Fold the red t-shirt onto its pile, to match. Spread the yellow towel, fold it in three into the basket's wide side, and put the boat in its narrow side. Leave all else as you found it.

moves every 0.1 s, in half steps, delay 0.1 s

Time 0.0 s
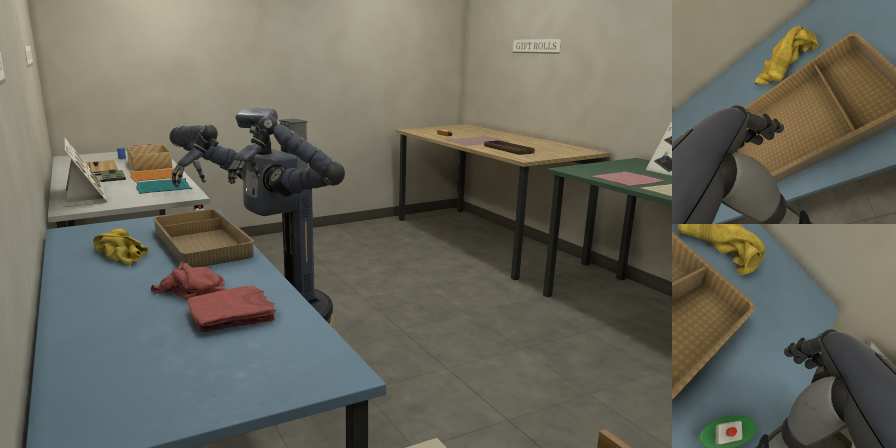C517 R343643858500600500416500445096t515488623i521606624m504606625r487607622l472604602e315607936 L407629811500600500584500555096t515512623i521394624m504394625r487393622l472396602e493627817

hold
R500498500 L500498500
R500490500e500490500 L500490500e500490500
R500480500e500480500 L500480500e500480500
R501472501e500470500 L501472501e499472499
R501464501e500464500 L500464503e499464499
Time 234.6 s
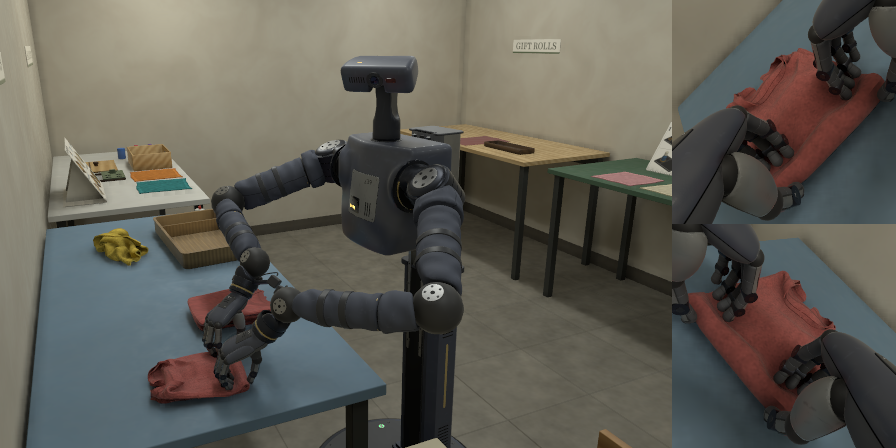C517 R432679563504599490427496432024t516527624i521565626m504567625r488564622l472567609e419613659 L443679535495599510600505504024t515473624i521434625m504435625r487436622l472435609e542621498

Rt499505500i500494500m500495500r500495500l500494500 Li500505500m500505500r500505500l500505500
Rt500505500i500493500m500495500r500495500l500494500 Lt499495500i500505500m500505500r500505500l500505500
Rt500505500i500492499m500495500r500495500l500494500 Lt499495500i500505500m500505500r500505500l500506500
Rt500506500i500492499m500495500r500495500l500494500 Lt499495500i499506500m500505500r500506500l500506500
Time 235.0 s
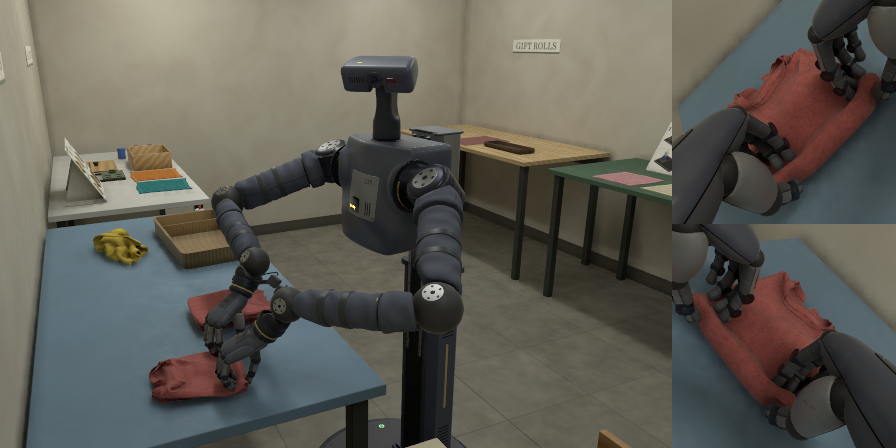C517 R432679563504599490427496432015t515531625i521559627m504563625r488558622l472560610e419613659 L442679535495599510600505504015t515469625i522439626m504439626r487442622l472441609e542621498

Rt500507500i500491499m500495500r500494500l500494500 Lt500494500i499506500m500506500r500506500l501506500
Rt499507499m500495500r500494500l500494500 Lt500493499i500507499m500506499r500506500l501506500
Rt499509499i499491498m500495500r500494499l500494500 Lt500492499i500508499m500506499r500506500l500506500
Rt499505499i499496499m500494500r500494499l500495500 Lt500495499i500508499m500507499r500506499
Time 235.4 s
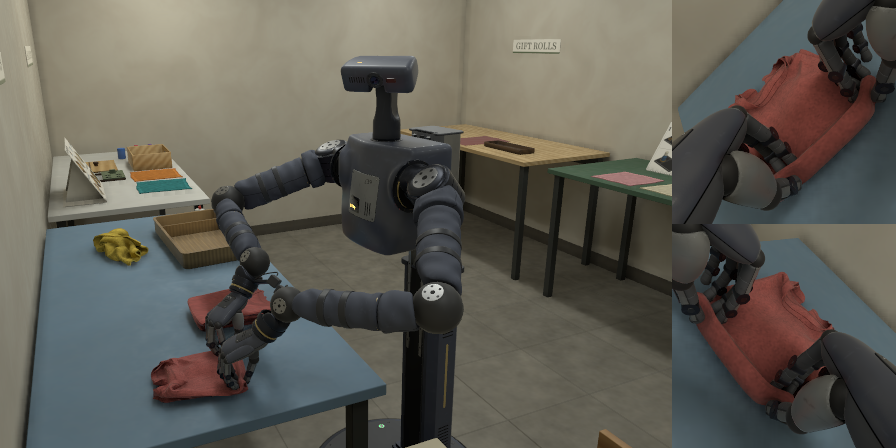C517 R432679563504599489427496432009t516533626i522554627m504558626r487552622l472553610e419612659 L442679535495599510600505504008t515466625i521443626m504443626r487448622l473448610e542621498

Rm500494500 Lt500497499i499503499
Rt500509498i499494498m500498499 Lm500504500
Rt501524492i499486495m500495497 Lt501478493i499512495m500505497
Rt503538484i498479491m500491495 Lt503464485i498520492m500508495
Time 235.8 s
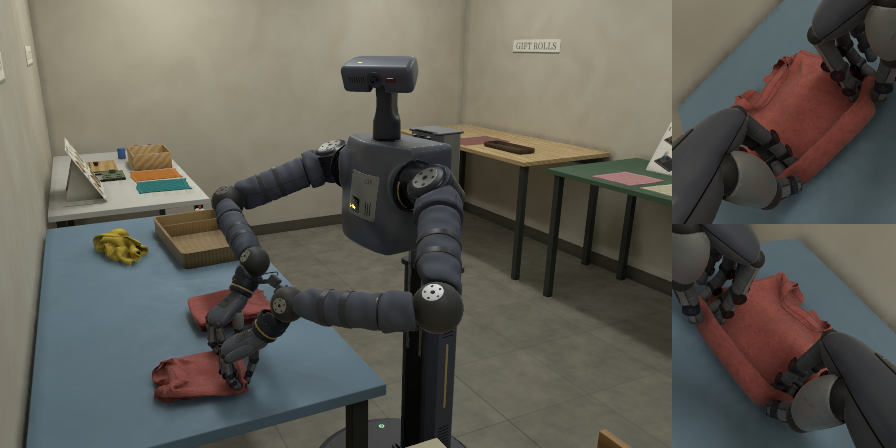C517 R432678563504599489427496432007t516533626i521553627m504556626r487547621l472549610e419612659 L442678535495599510600505504007t516467626i521444626m504446626r487453621l472451609e542621498

Rt505545476i497474487m500489494 Lt505456477i498525488m501511493
Li495524489
L501506499i492521490m501510495
Li495523489
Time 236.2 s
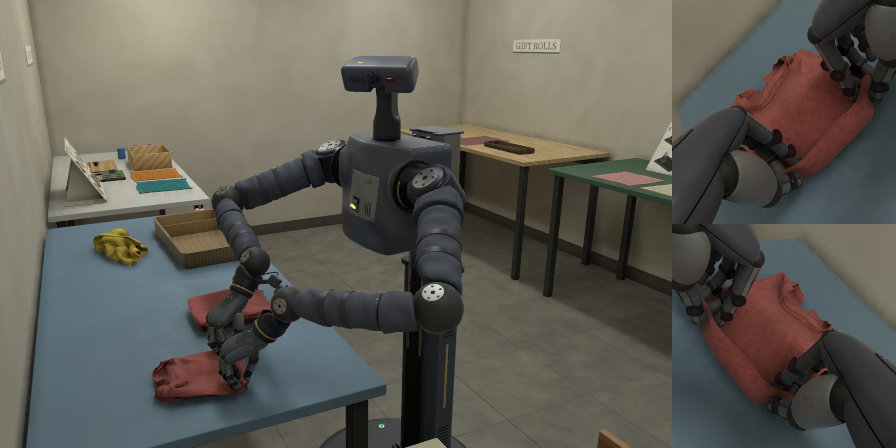C517 R432679563504599490427496432004t516536625i522554627m504556625r487547621l472549610e419613659 L443679535495599510600504504002t517464625i523446626m505447625r487453621l472452609e542621499

Ri497473487m501489495
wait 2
Ri497472487
hold
R497504503 L500502497
R494488503t505543477m501488495 L499486493
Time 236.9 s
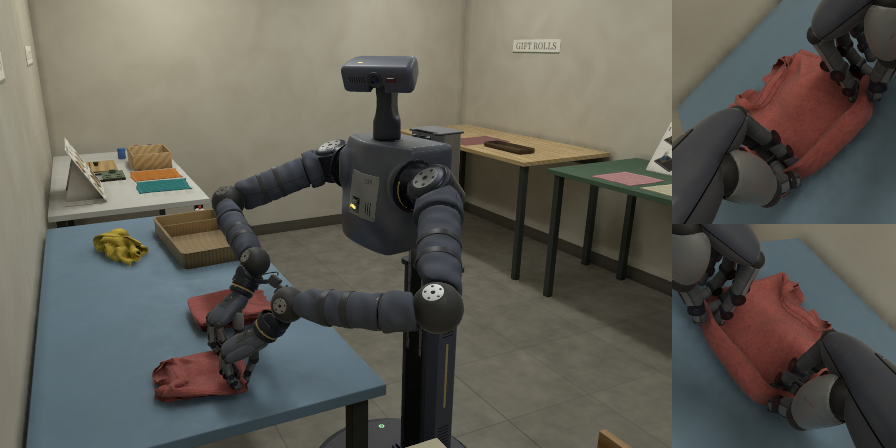C517 R432679563504599489427496432004t516536625i521554627m504556625r487547621l472549610e419612659 L443679535495599510600504504002t516464625i522446626m504447625r487453621l472452609e542621498

R491468502 L496468490
R490456504m501488494 L495456491
R489452502 L495452491e495472488
R485448498 L491446490
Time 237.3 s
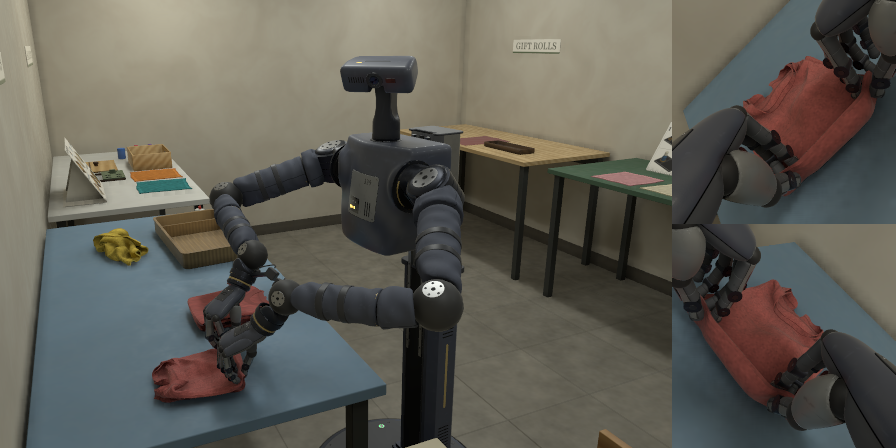C517 R430672564505599490427496432003t516536625i522554627m504556626r487547622l472549610e417607660 L442672534496599510600504504002t516463625i522445627m504447625r487453621l472452609e542617497

R480444493 L482440489
R476440492 L478440488i496525488
R476438492 L477438486
R476438492 L478438488
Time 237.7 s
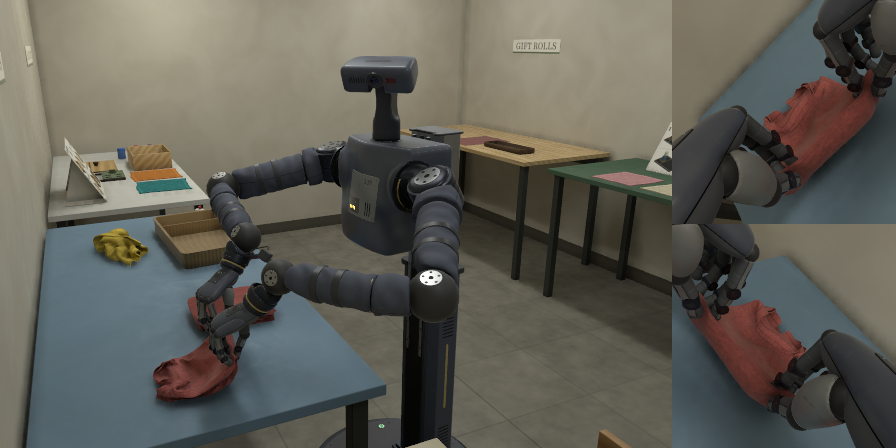C517 R426659562505599490427496432003t516536625i522554627m505556626r487547621l472549610e415600660 L438659532496599510600504504002t516463625i523445627m504447625r487453621l472452609e538612495

R474440492 L478438488i496525488
R468444489 L471442486
R462446485 L464446481
R461450484 L461450478
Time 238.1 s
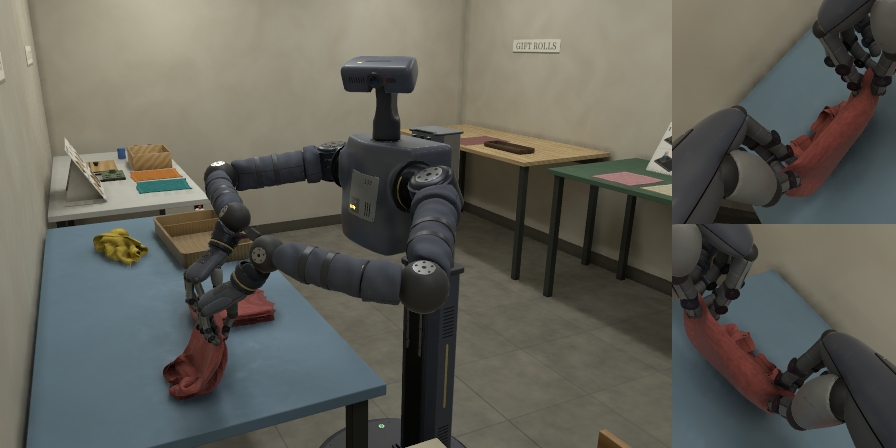C517 R420647559505599490427497432003t516536625i522554627m505556626r487547621l472549610e414593659 L432646529496599510600504504002t516463625i522445627m504447625r487453621l472452609e532607495

R461450484 L461450481
R461450484 L461450481
R462448485 L464448481e469470504
R468448489 L471446486
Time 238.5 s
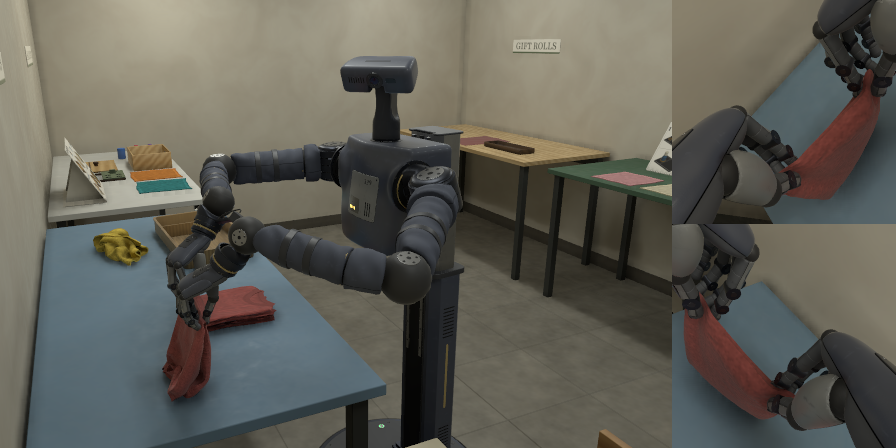C517 R412636555505599490427497432003t516536625i522554627m505556626r487547621l472549610e414587658 L424636525496599510600504504002t516463625i522445627m504447625r487453621l472452609e524602497

R476446492 L478446488
R482444492 L482446489
R483446494 L485444489
R480446493 L483444491
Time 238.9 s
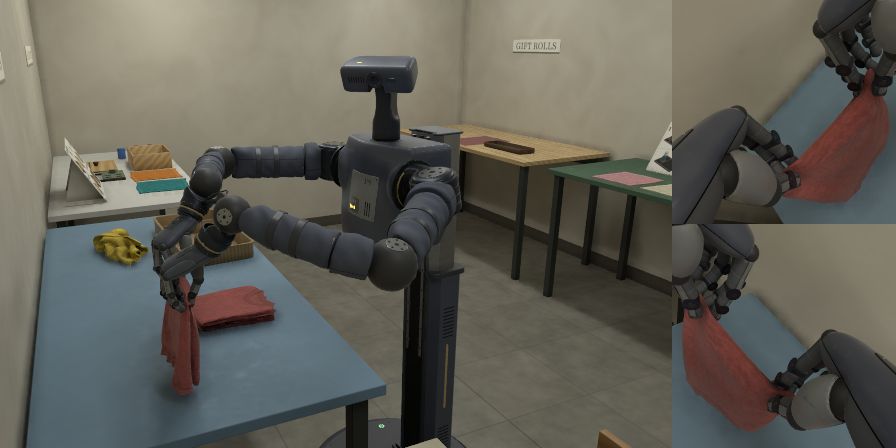C517 R407624553505599490427497432003t516536625i522554627m505556626r487547621l472549610e415581656 L419624523496599510600504504002t516463625i522445627m504447625r487453621l472452609e519597498

R482448495 L483450491
R489468497 L489468494
hold
hold
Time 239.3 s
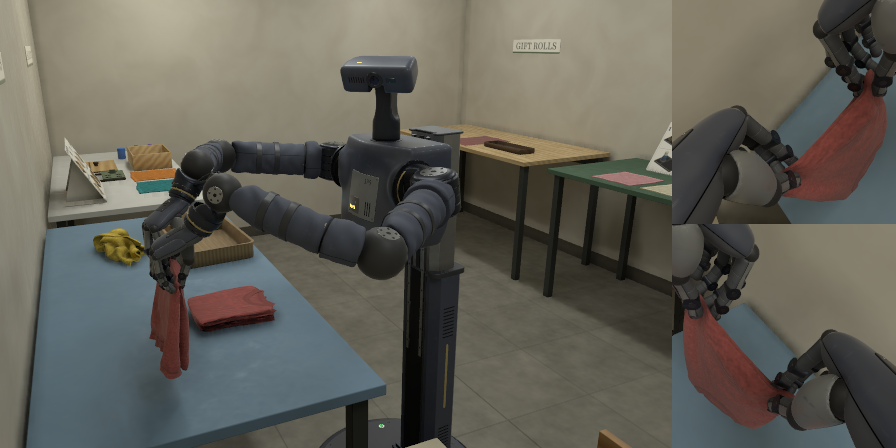C517 R404616552505599490427497432003t516536625i522554627m505556626r487547621l472549610e415578655 L416616522496599510600504504002t516463625i522445627m504447625r487453621l472452609e516594499

hold
hold
hold
hold
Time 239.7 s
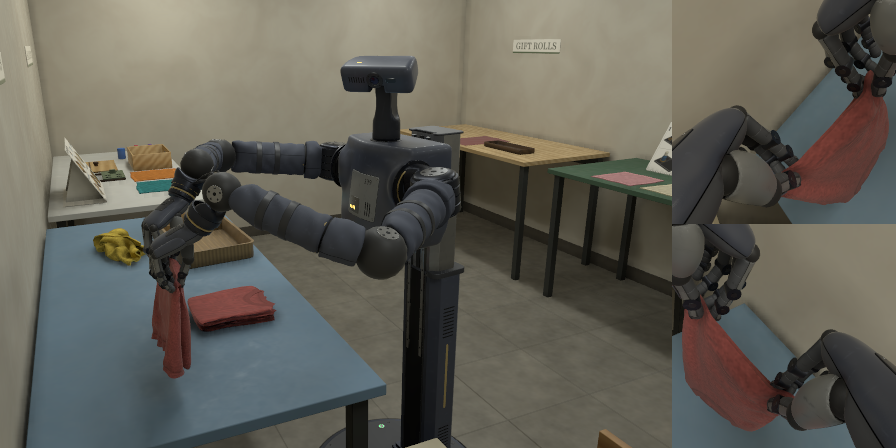C517 R404616552505599490427497432003t516536625i522554627m505556626r487547621l472549610e415578655 L416616522496599510600504504002t516463625i522445627m504447625r487453621l472452609e516594499

hold
hold
hold
hold
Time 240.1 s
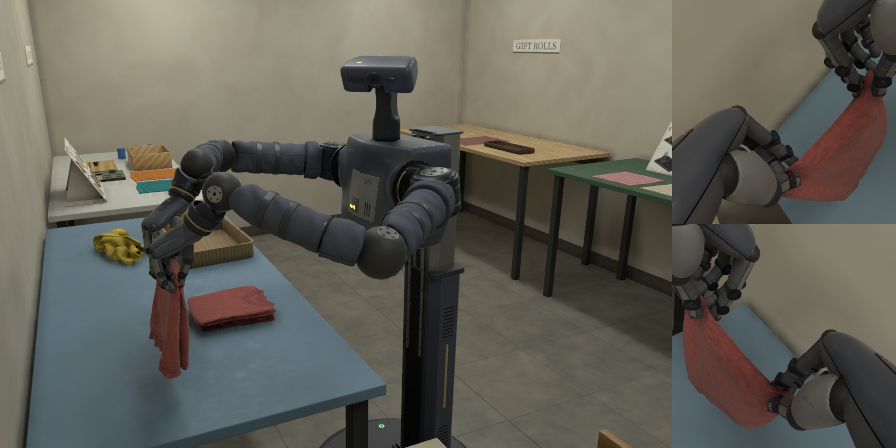C517 R404616552505599490427497432003t516536625i522554627m505556626r487547621l472549610e415578655 L416616522496599510600504504002t516463625i522445627m504447625r487453621l472452609e516594499

hold
hold
hold
hold
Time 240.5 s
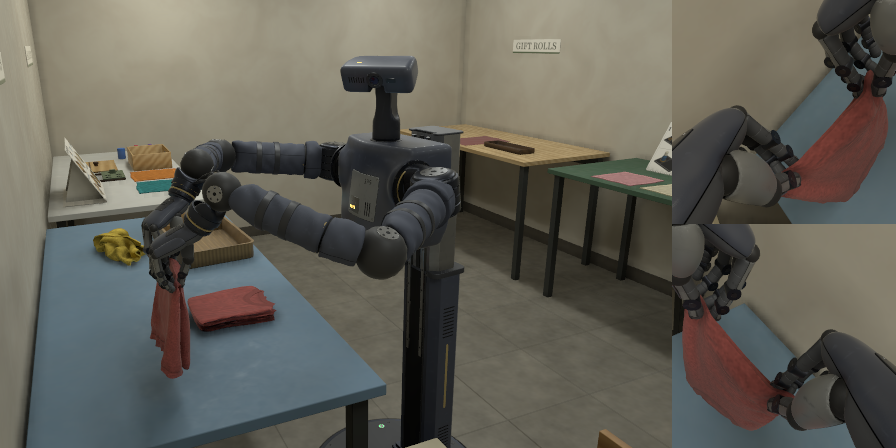C517 R404616552505599490427497432003t516536625i522554627m505556626r487547621l472549610e415578655 L416616522496599510600504504002t516463625i522445627m504447625r487453621l472452609e516594499

hold
B492500494
B477500482
B462501469
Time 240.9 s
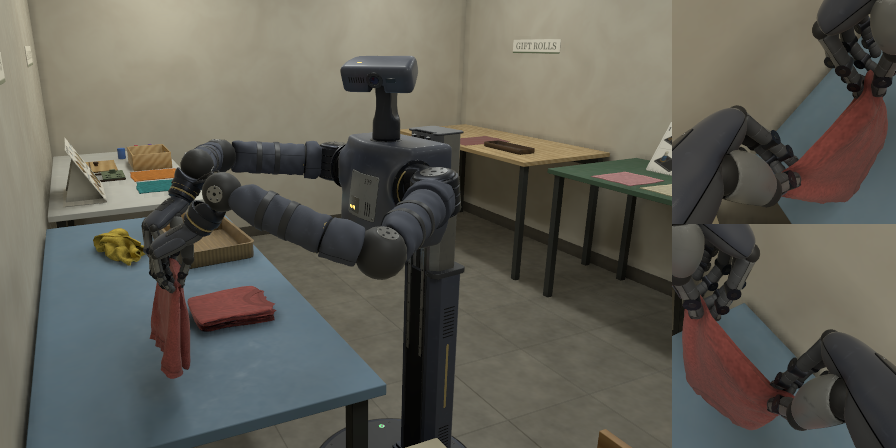C517 R405617554505599490426497433003t516536625i522554627m505556626r487547621l472549610e420578659 L416617524496599510600504503002t516463625i522445627m504447625r487453621l472452609e517594501

R511490515 L512490511 B454502462
B452502462
B457501468
L500500494500500500500 B469501478
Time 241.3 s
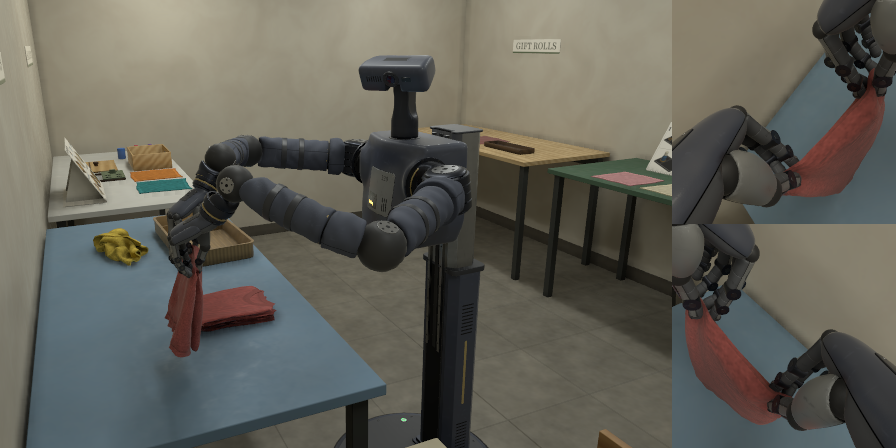C517 R416615581503599489419496441003t515536625i522554627m505556626r487547621l472549610e441578682 L424615549497599510600504491002t517463625i522445627m504447625r487453621l472452609e521594514

B486500489
R482516489 L482516484
hold
hold
